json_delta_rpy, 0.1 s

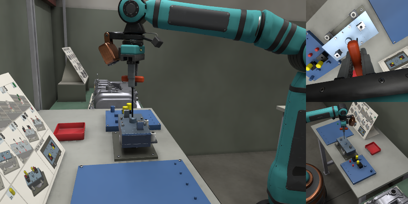R 572 -29 1116, 0 0 -100, 15 99 0, 17. Camera 450 753 1241, 7 -97 -23, -100 -8 3

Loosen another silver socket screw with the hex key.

{"arm": {"position": {"x": 3.3, "y": 0.7, "z": -0.2}, "rotation": {"roll": 0.0, "pitch": 0.0, "yaw": -11.5}, "grip": 0.00}}
